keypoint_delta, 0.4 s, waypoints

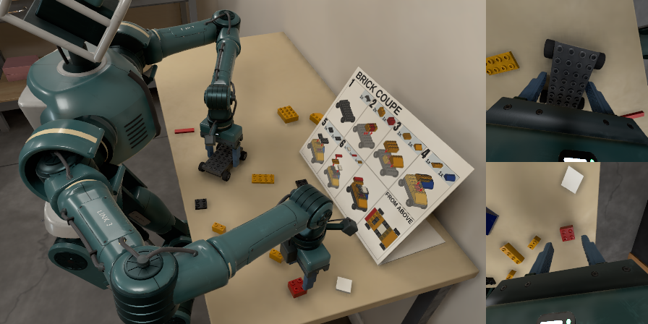R 113 726 437, 1 100 0, 39 0 -92, 54. L -65 772 838, 1 100 0, -87 1 48, 76. Base. Camera 1661, -1 69 73, 100 1 0

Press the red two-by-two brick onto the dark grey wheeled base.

R500500500 L501492502496499502504500498 B500500500
